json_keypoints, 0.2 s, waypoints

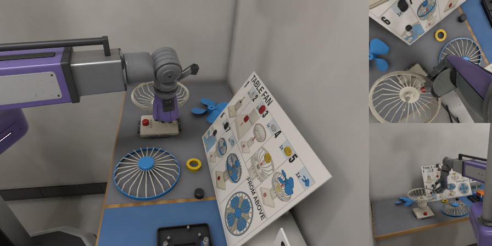R 489 398 147, -45 70 -55, 33 -44 -84, 1, tips 16 37 121, 20 54 121, 5 53 122, -12 53 119, -28 54 107. Camera 718 -220 596, -21 77 -61, 96 27 1
{"arm": {"points": [543.3, 313.7, 212.6, 485.5, 402.8, 155.7, 492.6, 393.5, 137.9], "thumb": [15.5, 37.1, 121.3], "index": [20.4, 54.1, 120.8], "middle": [4.7, 52.7, 122.1], "ring": [-12.2, 53.1, 119.2], "little": [-27.7, 54.0, 107.0]}}

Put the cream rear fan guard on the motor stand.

{"arm": {"points": [543.6, 313.4, 209.4, 486.1, 402.1, 151.9, 492.7, 393.4, 135.2], "thumb": [16.3, 54.9, 113.4], "index": [20.1, 43.9, 117.1], "middle": [4.4, 49.6, 120.4], "ring": [-11.8, 50.7, 117.9], "little": [-27.6, 54.0, 107.2]}}
